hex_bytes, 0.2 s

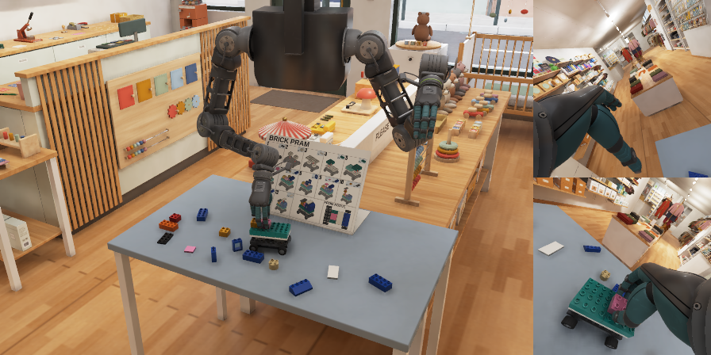R -23 862 1499, 5 100 -3, -26 -2 -97, 26, tips 15 26 124, 25 66 125, 6 67 125, -10 43 56. L 399 492 1307, -11 94 -32, 28 34 90, 96, tips 15 12 123, 21 -106 124, 4 -106 125, -13 -107 122. Base. Camera 959, -1 42 91, 100 2 0

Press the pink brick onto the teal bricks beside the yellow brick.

81C81D79A7E08147F9E28800800800800800800800800800800800800800800800800800800000800800800800800800800800800800800800800800800
